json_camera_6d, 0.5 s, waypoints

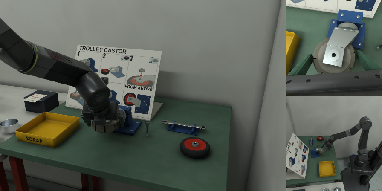R -135 99 942, 3 51 86, 100 2 -5, 110. Base. Camera 518, 0 -92 -38
{"arm": {"position": [-0.135, 0.099, 0.942], "rotation": [0.041, -0.862, 0.505, 0.999, 0.019, -0.048], "gripper": 0.110}, "base": [0.000, 0.000, 0.000]}

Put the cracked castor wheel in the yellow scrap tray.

{"arm": {"position": [-0.137, 0.101, 0.936], "rotation": [0.039, -0.862, 0.506, 0.999, 0.017, -0.049], "gripper": 0.089}, "base": [0.000, 0.000, 0.000]}
